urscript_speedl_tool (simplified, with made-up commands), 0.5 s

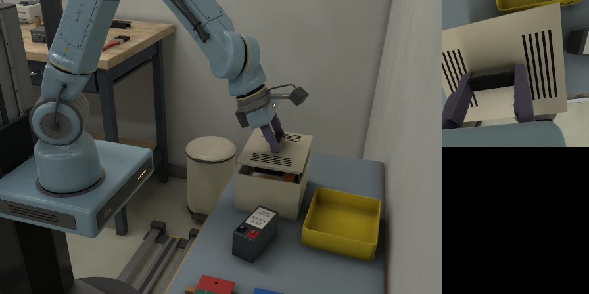R 114 411 788, 44 88 -14, -30 -1 -95, 49. Camera 544, 1 47 88, 100 -1 0

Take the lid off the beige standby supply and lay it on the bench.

speedl(in_tool([0.032, -0.028, 0.010, 0.00, 0.00, 0.00]), a=5)
rq_move(114)
